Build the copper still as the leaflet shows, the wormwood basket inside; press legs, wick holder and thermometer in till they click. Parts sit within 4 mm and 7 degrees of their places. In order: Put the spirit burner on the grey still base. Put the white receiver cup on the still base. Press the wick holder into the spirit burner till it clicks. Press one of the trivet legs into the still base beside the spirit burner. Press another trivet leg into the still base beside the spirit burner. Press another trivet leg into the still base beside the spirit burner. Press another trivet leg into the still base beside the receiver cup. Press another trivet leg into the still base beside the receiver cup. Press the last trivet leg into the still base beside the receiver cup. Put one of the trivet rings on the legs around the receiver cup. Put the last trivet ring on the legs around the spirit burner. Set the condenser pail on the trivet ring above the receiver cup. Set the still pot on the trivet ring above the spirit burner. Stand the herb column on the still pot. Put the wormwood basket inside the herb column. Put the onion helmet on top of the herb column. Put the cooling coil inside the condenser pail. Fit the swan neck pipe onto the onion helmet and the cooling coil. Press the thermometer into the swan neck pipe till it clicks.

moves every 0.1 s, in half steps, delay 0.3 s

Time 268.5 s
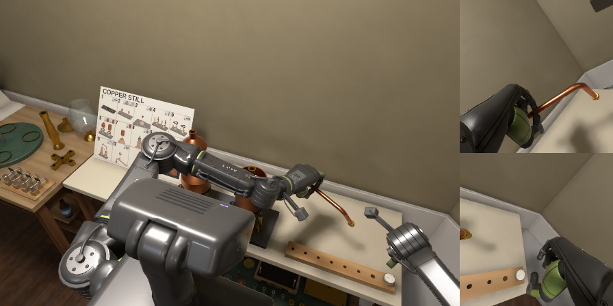C542 R618695357500600499585501553015t517526606i517569608m506543574r490540566l478539559e612641269 L566675408544583533434555449000t517464605i519443607m506455562r490457556l478458551e456636402

R497528499 L420428516490478517500e457436481
L420428512490478517500e458442478
L420430510490478517500e458450478
R499496498 L420430510489478515500e460454478
L420432510489478515500e464458476
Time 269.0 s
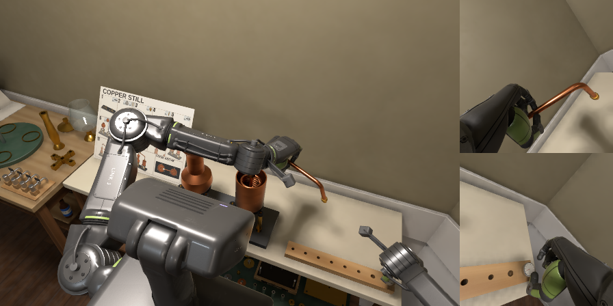C542 R619710356500600499585501553015t517526606i517569608m506543574r490540566l478539559e612644269 L545657415523591534434540436000t518464606i519443607m506455562r490457556l478458551e443615399

L418430511490478517500
L418430511490478517500
L418432511490478517500
L418434511490476517500
L416438511489476515500e477474475
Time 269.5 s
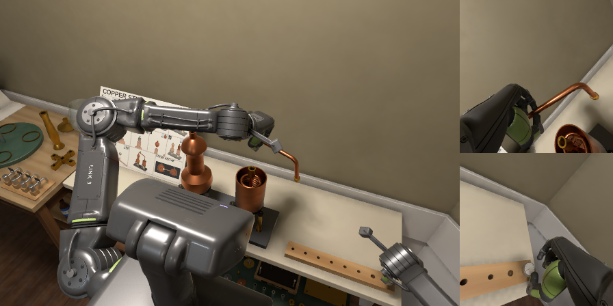C542 R619710356500600499585501553015t517526606i517569608m506543574r490540566l478539559e612644269 L523639418503596528444525421000t518464606i519443607m506455562r490457556l478458551e431603392

L414448512491480515500e471480477
L422472511496488510500e462494488
L437494509498494505500e462504497
L461512506
L481520501
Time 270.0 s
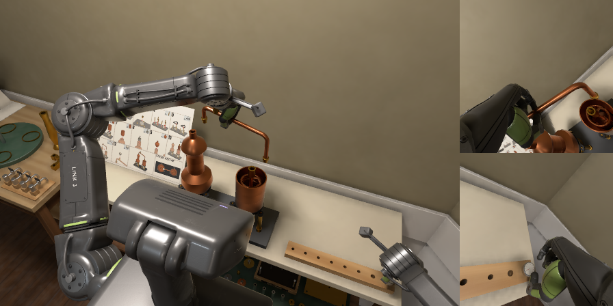C542 R619710356500600499585501553015t517526606i517569608m506543574r490540566l478539559e612645269 L499623421485597518458510410000t518464606i519443607m506455562r490457556l478458551e420597386

L495518498500498500500
L499508498
hold
hold
L495498498
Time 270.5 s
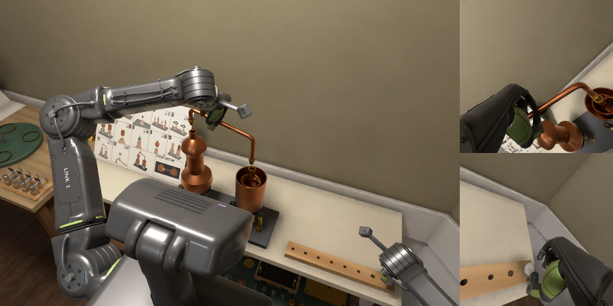C542 R619710356500600499585501553015t517526606i517569608m506543574r490540566l478539559e612644269 L494628422484597517459509409000t518464606i519443607m506455562r490457556l478458551e416599387

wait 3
Rt500500501i500500501
Rt501496506i500505508m500500506
Rt501485515i501518516m499504525
Rt500473517i504530515m499529544
Rt500470510i505528507m499553541
